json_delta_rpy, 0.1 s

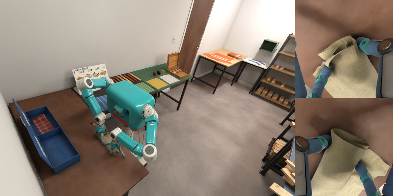R 314 -23 12, 0 -1 -100, -91 41 0, 51, tips 0 -30 123, 96 0 108, 0 35 122, -96 0 108. L 328 189 13, 0 -1 -100, 98 20 0, 52, tips 0 30 123, 94 0 111, 0 -35 123, -96 0 108. Base. Camera 868 783 1116, -68 -47 -56, -65 75 15

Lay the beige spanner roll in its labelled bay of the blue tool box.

{"right": {"grip": 0.35, "thumb": {"thumb_x": 0.0, "thumb_y": 1.6, "thumb_z": 0.0}, "middle": {"middle_x": 0.0, "middle_y": -2.4, "middle_z": -0.1}}, "left": {"grip": 0.34, "thumb": {"thumb_x": 0.0, "thumb_y": -1.6, "thumb_z": 0.0}, "middle": {"middle_x": 0.0, "middle_y": 1.4, "middle_z": 0.3}}}
